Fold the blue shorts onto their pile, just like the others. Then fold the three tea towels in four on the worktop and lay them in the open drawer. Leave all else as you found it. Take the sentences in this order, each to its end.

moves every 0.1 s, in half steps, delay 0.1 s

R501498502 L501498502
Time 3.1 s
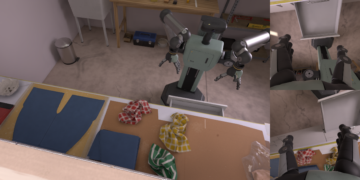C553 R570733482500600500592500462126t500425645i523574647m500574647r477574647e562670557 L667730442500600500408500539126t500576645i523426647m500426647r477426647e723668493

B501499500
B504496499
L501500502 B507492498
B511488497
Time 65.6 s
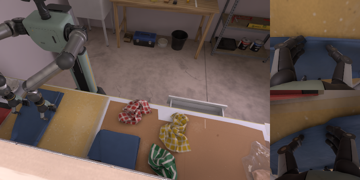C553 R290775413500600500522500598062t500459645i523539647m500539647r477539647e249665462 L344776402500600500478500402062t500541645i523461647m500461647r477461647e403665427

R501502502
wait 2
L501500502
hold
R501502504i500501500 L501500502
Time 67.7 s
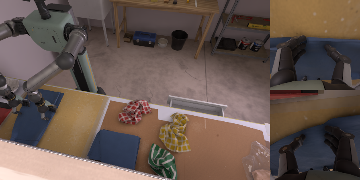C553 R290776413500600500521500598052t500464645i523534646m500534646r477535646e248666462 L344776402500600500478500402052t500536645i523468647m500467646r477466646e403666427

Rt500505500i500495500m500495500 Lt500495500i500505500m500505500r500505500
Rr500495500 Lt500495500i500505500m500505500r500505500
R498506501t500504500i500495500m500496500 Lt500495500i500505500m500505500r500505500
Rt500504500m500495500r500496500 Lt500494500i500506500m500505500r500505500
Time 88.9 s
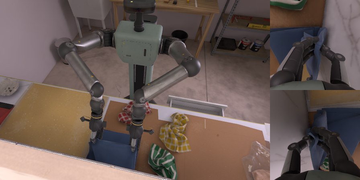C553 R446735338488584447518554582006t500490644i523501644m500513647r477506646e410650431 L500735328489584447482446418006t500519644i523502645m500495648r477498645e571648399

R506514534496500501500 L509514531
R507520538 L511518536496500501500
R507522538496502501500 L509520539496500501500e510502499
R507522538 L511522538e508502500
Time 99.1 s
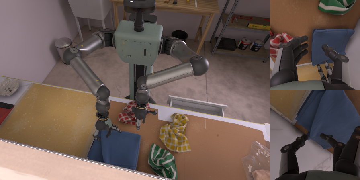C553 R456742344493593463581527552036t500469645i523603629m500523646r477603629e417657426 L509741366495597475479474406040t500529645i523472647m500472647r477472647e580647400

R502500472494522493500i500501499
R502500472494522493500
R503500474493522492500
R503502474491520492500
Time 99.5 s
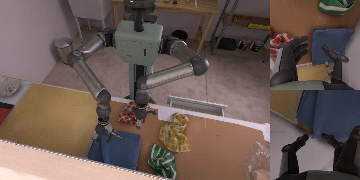C553 R457743337491592461590524536036t500472645i523601630m500526646r477602629e421660423 L509741366495597475479474406040t500529645i523472647m500472647r477472647e580647400

R503504474493520492500
R503506476493522490500
R501508477493522490500
R501512477493520492500
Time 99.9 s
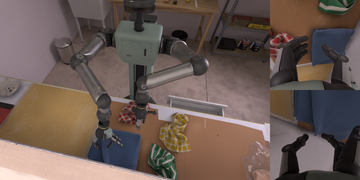C553 R458744330491590458596518519036t500472645i523601630m500526646r477602629e424663422 L509741366495597475479474406040t500529645i523472647m500472647r477472647e580647400

R503512476493520492500
R503512476493520490500
R504514478493520490500
R502514479493520492500
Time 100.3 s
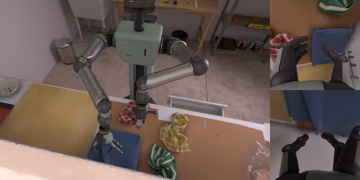C553 R458747324491589455599512503036t500472645i523601630m500526646r477602629e428668420 L509741366495597475479474406040t500529645i523472647m500472647r477472647e580647400

R503514482494518493500
R504510484494516493500
R502510487494514493500
R501508489496512493500
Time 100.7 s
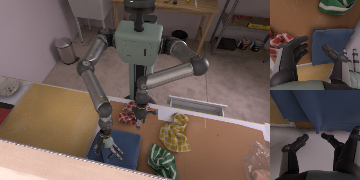C553 R459750319490588453599505489036t500472645i523601630m500526646r477602629e433672418 L509741366495597475479474406040t500529645i523472647m500472647r477472647e580647400

R500508492496512495500
R500506494497508497500
R501504498497506497500
R502500499
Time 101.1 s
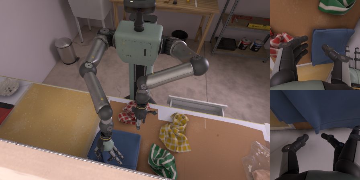C553 R459752317489587452598501480036t500472645i523601630m500526646r477602629e435675417 L509741366495597475479474406040t500529645i523472647m500472647r477472647e580647400

hold
hold
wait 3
R497498505
hold
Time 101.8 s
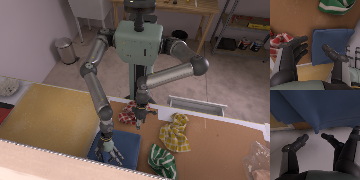C553 R460753316489587451598500479036t500472645i523601630m500526646r477602629e436675417 L509741366495597475479474406040t500529645i523472647m500472647r477472647e581647400

hold
R499498502
R498504501
R499510498
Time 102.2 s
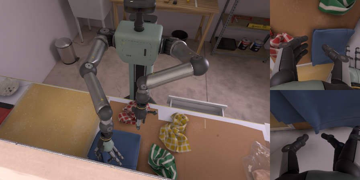C553 R459753316489587451598500479036t500472645i523601630m500526646r477602629e435675417 L509741366495597475479474406040t500529645i523472647m500472647r477472647e581647400

R500516494
R500520492
R500520492
R498518492
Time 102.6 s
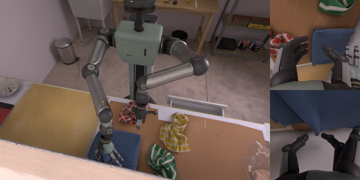C553 R459756314489587451598500479036t500472645i523601630m500526646r477602629e438678417 L509741366495597475479474406040t500529645i523472647m500472647r477472647e580647400

R498518494
R499514498
R498506501
hold
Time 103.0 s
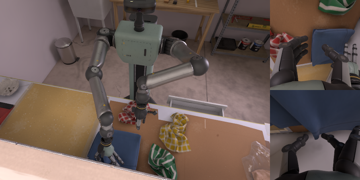C553 R459761312489587451598500479036t500472645i523601630m500526646r477602629e443682416 L509741366495597475479474406040t500529645i523472647m500472647r477472647e580647400

hold
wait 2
Rt500503500m500497500
Rt500505500m500495500
hold
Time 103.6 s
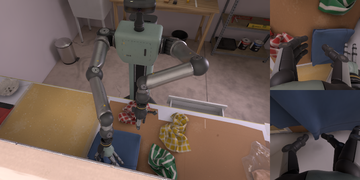C553 R459761312489587451598500479032t500474645i523601630m500524646r477602629e443682416 L509741366495597475479474406040t500529645i523472647m500472647r477472647e581647400

Rt500505500m500495500
Rt500505500m500496500
Rt500505500m500496500
Rt500505500m500495500
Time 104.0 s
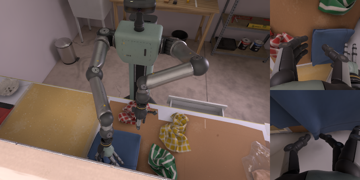C553 R459761312489587451598500479021t500480645i523601630m500518646r477602629e443682416 L509741366495597475479474406040t500529645i523472647m500472647r477472647e581647400

Rt500505500
Rt500505500m500495500
Rt500505500m500495500
Rt500505500m500495500
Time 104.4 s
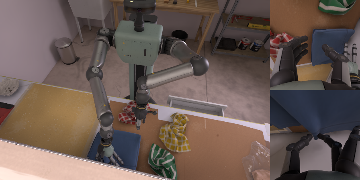C553 R459761312489587451598500479011t500485645i523601630m500513647r477602629e443682416 L509741366495597475479474406040t500529645i523472647m500472647r477472647e581647400

Rt500505500m500495500
Rt500505500m500494500
Rt500506500m500493499
Rt500506499m500491498
Rt500507497i500501499m500487495
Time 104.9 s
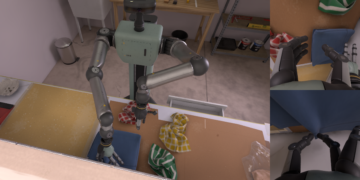C553 R459761312489587451598500479005t500489646i523601630m500511648r477602629e443682416 L509741366495597475479474406040t500529645i523472647m500472647r477472647e581647400

Rt500515493i500498501m500477488r500497503
Rt500522488i500495504m500466479r500494505
Rt500524486i500493505m500464476r500494505
Ri500495504r500494505
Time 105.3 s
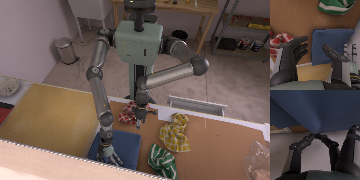C553 R459761312489587451598500479000t500491645i523594637m500508647r477598633e443682416 L509741366495597475479474406040t500529645i523472647m500472647r477472647e581647400

Ri500497502r500494505
Ri500499501r500493505
hold
Ri500498501
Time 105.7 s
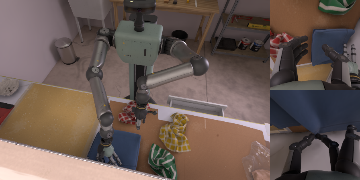C553 R459761312489587451598500479000t500491645i523590639m500508647r477591639e443682416 L509741366495597475479474406040t500529645i523472647m500472647r477472647e581647400

Ri500499501r500496502
Ri500498501r500496502
Ri500498501r500495503
Rr500495503
Ri500497502r500495502
Ri500497502r500497501
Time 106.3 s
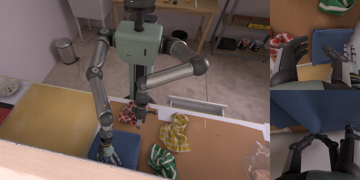C553 R459761312489587451598500479000t500491645i523587641m500508647r477583643e443682416 L509741366495597475479474406040t500529645i523472647m500472647r477472647e581647400

Rr500498501
Ri500499500r500497501
R497498505499500498500i500501499
R495498506499502496500i500500499
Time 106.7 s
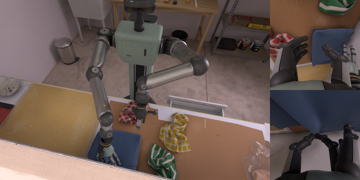C553 R459761312489587451598500479000t500491645i523584643m500508647r477579645e443682416 L509741366494597475479474406040t500529645i523472647m500472647r477472647e581647400

R493498506499502496500i500498501
R492498507498500494500i500496502
R490498507498500492500i500495502
R490498507498500492500i500497501
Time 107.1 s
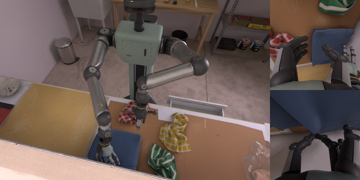C553 R457761312493586450597495478000t500491645i523581644m500508647r477578645e437682417 L509741366494597475479474406040t500529645i523472647m500472647r477472647e581647400

R492500507498500492500i500497501
R492500507498500492500
R491500505498500492500
R489500505500500492500
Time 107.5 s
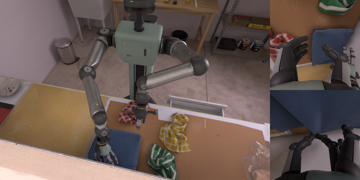C553 R456761313498586449597490478000t500491645i523578645m500508647r477578645e431682418 L509741366494597475479474406040t500529645i523472647m500472647r477472647e581647400

R492500507500498492500
R491500505498500492500
R491502505498500492500
R490504507498500492500
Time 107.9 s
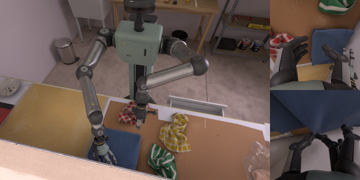C553 R454762313502586448596484479000t500491645i523578645m500508647r477578645e428683419 L509741366495597475479474406040t500529645i523472647m500472647r477472647e581647400

R492506507498500492500
R491508505498500492500
R493508504498500494500e496504501
R493506504498500494500
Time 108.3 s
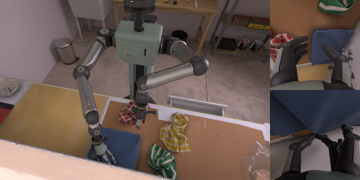C553 R452764313507585447595479479000t500491645i523578645m500508647r477578645e423684421 L509741366495597475479474406040t500529645i523472647m500472647r477472647e581647400

R497502505
R497502505499500498500
hold
hold
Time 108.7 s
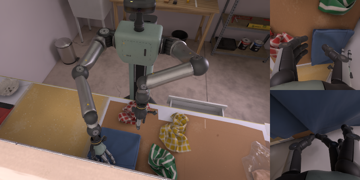C553 R452765314509584447595476479000t500491645i523578645m500508647r477578645e421684421 L509741366495597475479474406040t500529645i523472647m500472647r477472647e581647400

hold
Rt500521488i500502499m500468479r500502499
Rt500508494i500511494m500484490r500511494
Rt500493499i500518489m500504498r500517490
Rt500488500i500517489m500512500r500519488
Rt500487501i500513491m500514501r500516489
Rm500511501
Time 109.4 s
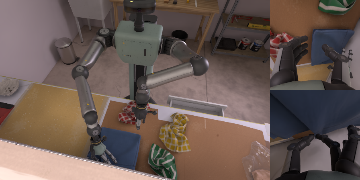C553 R452765314509584447595476479007t500486644i523593636m500511645r477593636e421685421 L509741366495597475479474406040t500529645i523472647m500472647r477472647e581647400

Rt500496500i500505496m500504500
Rt500499500i500504497
Rm500499500
R499498504
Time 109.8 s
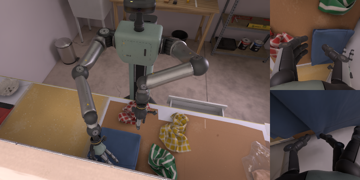C553 R452765314509584447595476479025t500478645i523603629m500521646r477603629e421685421 L509741366495597475479474406040t500529645i523472647m500472647r477472647e581647400

hold
R497498503
hold
hold
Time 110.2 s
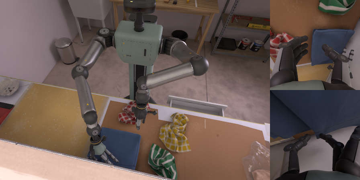C553 R451765314509584447595476479025t500478645i523603629m500520646r477603629e420685421 L509741366495597475479474406040t500529645i523472647m500472647r477472647e581647400

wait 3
R501498504
hold
hold
R499486504t500498500m500503500
R496474507501500502500t500494500m500506500
R493464510501500504500t500491500m500509500
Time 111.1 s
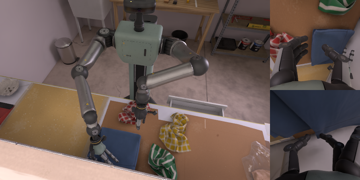C553 R451763314509584447595477479026t500477645i523603629m500521646r477603629e420684421 L509741366495597475479474406040t500529645i523472647m500472647r477472647e581647400

R494458514502498506500t500492500
R494456521502494508500m500505500
R493456527505488509500
R494456535508482512500
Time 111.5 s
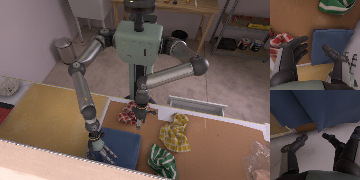C553 R449755317506585448597482482042t500469645i523603629m500529646r477603629e417678422 L509741366495597475479474406040t500529645i523472647m500472647r477472647e581647400

R495454545511478516500
R495456554511476516500
R497460559511476516500
R498466563511476516500
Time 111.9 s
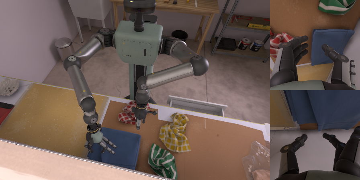C553 R448745327505589455600493498044t500468645i523603629m500530646r477603629e413670425 L509741366495597475479474406040t500529645i523472647m500472647r477472647e581647400

R500470565511476516500e487462514
R502476562513476515500
R505478559512476513500
R504482555512476511500
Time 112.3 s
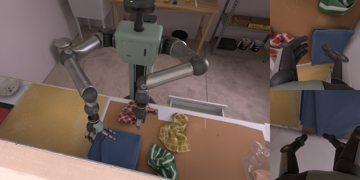C553 R448740341502593463599505516044t500468645i523603629m500530646r477603629e408661429 L509741366495597475479474406040t500529645i523472647m500472647r477472647e581647400

R503482553512474507500
R503484553512474505500
R504484555512474505500
R504486555512472505500e496470514
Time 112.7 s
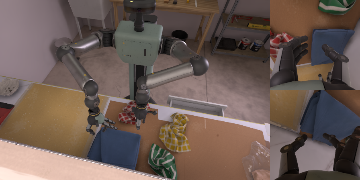C553 R449736354503596473592508538044t500468645i523603629m500530646r477603629e404656433 L509741366495597475479474406040t500529645i523472647m500472647r477472647e580647400

R503486553512472505500e500462515
R506486555512474505500e501472510
R508488554514474504500e500480508
R508490554514474504500e505474509
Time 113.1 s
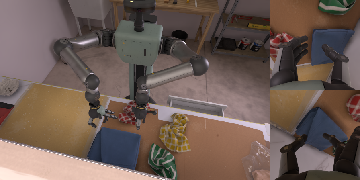C553 R450734364504598481583508555044t500468645i523603629m500530646r477603629e403650436 L509741366495597475479474406040t500529645i523472647m500472647r477472647e580647400

R506490555512474505500e507468510
R508490554512472505500e507474508
R508492554512472505500e506484505
R508494550512476505500e507486504
